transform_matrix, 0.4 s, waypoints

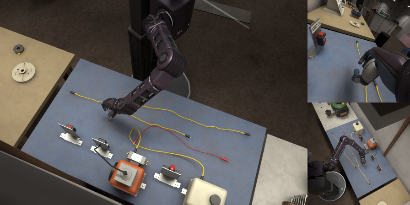R 142 -561 106, -4 -29 -96, -99 11 1, 9, tips 15 24 90, 15 55 91, 5 37 63, -8 34 55, -18 33 50. Base. Camera 592 -745 1197, -27 32 -91, 73 69 2
matrix: -0.106 -0.993 -0.042 0.142 -0.951 0.114 -0.287 -0.561 0.290 0.009 -0.957 0.106; gripper: 0.009; thumb: 0.015 0.024 0.090; index: 0.015 0.055 0.091; middle: 0.005 0.037 0.063; ring: -0.008 0.034 0.055; little: -0.018 0.033 0.050
base: 0.000 0.000 0.000

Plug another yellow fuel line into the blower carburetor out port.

matrix: -0.454 -0.877 -0.160 -0.003 -0.829 0.481 -0.284 -0.559 0.325 0.004 -0.946 0.087; thumb: 0.015 0.023 0.090; middle: 0.005 0.037 0.062
